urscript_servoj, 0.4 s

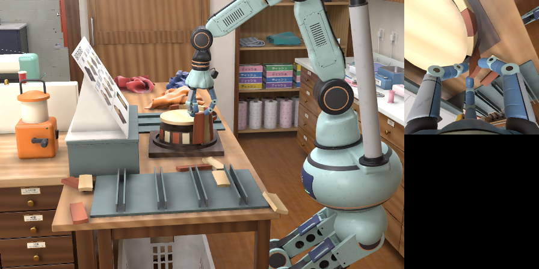R joints 5 4 111 -2 52 -117, 409 -43 155, 5 -4 -100, -39 92 -6, 27, tips 0 -15 143, 24 9 145, -23 9 146. Torso joints 180. Base. Camera 464 1737 633, -4 -95 -30, -100 4 0
servoj([0.0797, 0.0681, 1.9318, -0.0327, 0.9012, -2.0336])
rq_move(206)
set_thumb([0.000, -0.015, 0.143])
set_index([0.024, 0.009, 0.145])
set_middle([-0.023, 0.009, 0.146])
set_torso([0.180])
set_base([0.000, 0.000, 0.0000])

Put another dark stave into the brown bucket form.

servoj([0.1103, 0.0855, 1.9177, -0.0036, 0.9041, -2.0813])
rq_move(232)
set_thumb([0.000, -0.014, 0.143])
set_index([0.012, 0.007, 0.141])
set_middle([-0.011, 0.007, 0.142])
